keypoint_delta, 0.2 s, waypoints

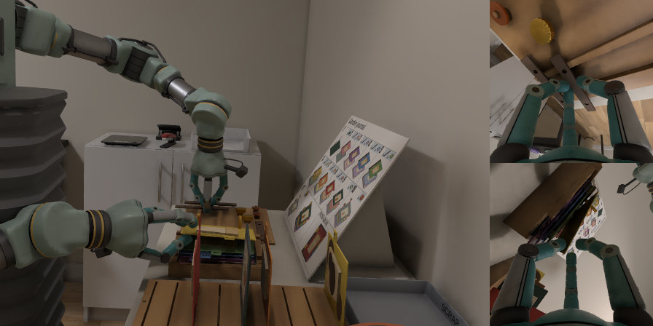R -87 285 890, 79 12 60, -3 -97 23, 18, tips 0 -18 146, 14 8 147, -14 8 147. L -70 340 1262, -1 97 24, 3 24 -97, 11, tips 0 18 146, 6 -9 144, -6 -9 144. Base. Camera 1168, 1 18 98, 100 -6 0

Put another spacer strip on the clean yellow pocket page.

R492501488495503504496512503t500500500i500500500m500500500 L500495500499498510500503490t500490496i495509495m505508496 B500500500
